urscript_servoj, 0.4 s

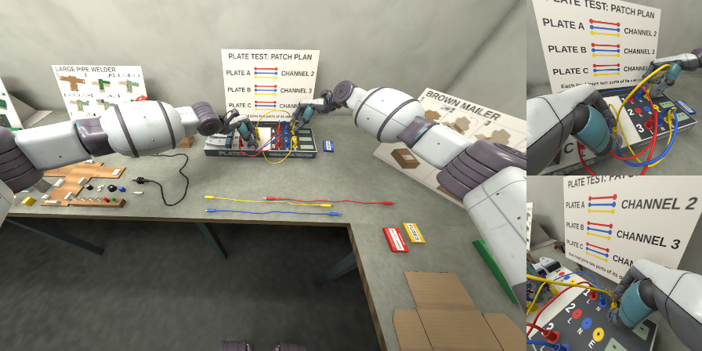R joints 99 34 -73 63 101 -49 6, 934 -118 855, -22 49 -84, 94 35 -4, 5, tips 20 40 153, 24 77 154, 9 56 80. L joints 105 46 -92 97 63 -32 72, 821 61 854, -5 -58 -81, -100 4 3, 8, tips 21 -38 153, 24 -79 155, 9 -53 91. Torso joints 407. Base. Camera 222 3 1353, 63 3 -78, 4 -100 0
servoj([1.7271, 0.5927, -1.2737, 1.0929, 1.7694, -0.8561, 0.1083]) # right
rq_move(243) # right
set_thumb([0.020, 0.040, 0.153]) # right
set_index([0.024, 0.077, 0.154]) # right
set_middle([0.009, 0.056, 0.080]) # right
servoj([1.8287, 0.8045, -1.5990, 1.6922, 1.0984, -0.5660, 1.2569]) # left
rq_move(238) # left
set_thumb([0.021, -0.038, 0.153]) # left
set_index([0.024, -0.079, 0.155]) # left
set_middle([0.009, -0.053, 0.091]) # left
set_torso([0.407])
set_base([0.000, 0.000, 0.0000])

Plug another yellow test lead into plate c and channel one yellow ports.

servoj([1.7617, 0.6074, -1.2936, 1.1177, 1.7795, -0.8652, 0.1354]) # right
rq_move(239) # right
set_thumb([0.021, 0.038, 0.153]) # right
set_index([0.024, 0.077, 0.155]) # right
set_middle([0.009, 0.054, 0.090]) # right
servoj([1.8696, 0.8113, -1.6108, 1.7077, 1.1285, -0.5827, 1.2555]) # left
rq_move(237) # left
set_index([0.023, -0.079, 0.155]) # left
set_middle([0.008, -0.056, 0.098]) # left
set_torso([0.406])
set_base([0.000, 0.000, 0.0001])
